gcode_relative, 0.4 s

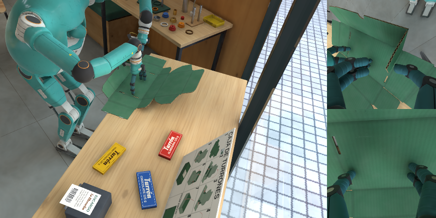R 521 -42 19, 11 1 -99, 2 100 1, 111, tips 0 -65 146, 12 64 146, -12 63 146. L 461 94 75, 4 -50 -86, -26 83 -50, 46, tips 0 32 130, 12 -31 131, -12 -31 131. Base. Camera 932 -1085 959, -17 69 -70, 94 33 10

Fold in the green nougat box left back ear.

T1 G91 G1 X0.0 Y0.0 Z0.0 A0.0 B0.0 C0.0 S96.3
T1 M100 (index) 0.0 0.0 0.9
T2 G91 G1 X31.9 Y67.0 Z-9.5 A4.4 B-10.4 C-5.9 S46.0
